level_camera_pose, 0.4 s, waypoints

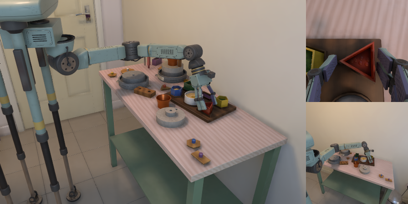R 254 593 1064, 30 87 -40, -80 0 -60, 71. Base. Camera 650, 0 48 88, 100 0 0
R564648516530587460420500440071 B500500500

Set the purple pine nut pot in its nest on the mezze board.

R564637516
